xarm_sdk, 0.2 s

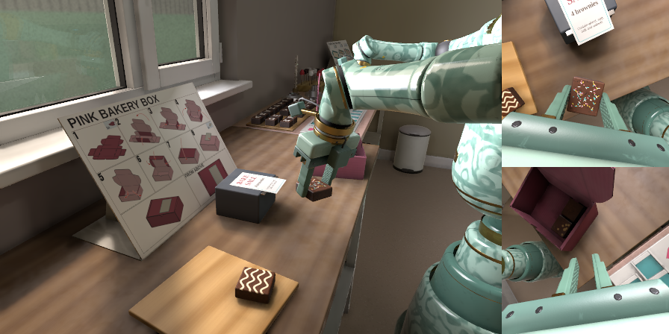R 480 -287 145, 6 46 -89, 90 -40 -15, 24. L 410 343 122, 22 -13 -97, -54 -84 -1, 49. Base. Camera 243 940 425, 42 -82 -39, -89 -46 0
right.set_servo_cartesian([480.0, -287.3, 145.2, -170.3, -25.8, 61.6])
right.set_gripper_position(186)
left.set_servo_cartesian([409.9, 342.8, 121.6, -179.7, -14.8, -32.4])
left.set_gripper_position(380)
base.move(0.0, 0.0, 0.0)

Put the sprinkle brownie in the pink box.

right.set_servo_cartesian([480.1, -287.5, 145.3, -170.3, -25.9, 61.6])
left.set_servo_cartesian([407.0, 276.7, 122.1, -180.4, -15.0, -24.3])
left.set_gripper_position(376)
base.move(0.1, 0.2, 0.0)
